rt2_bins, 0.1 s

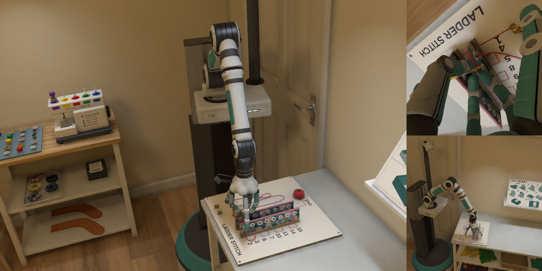R 599 9 78, 12 -6 -99, -25 97 -8, 13, tips 0 -15 146, 92 -30 144, 10 12 145, -9 10 146, -91 -30 144. Base. Camera 1838 -166 1095, -88 4 -48, 9 99 -9

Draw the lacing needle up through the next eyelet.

0 130 128 130 129 130 127 231 128 128 128 128 128 128 128 128 128 128 128 128 128 128 128 128 128 128
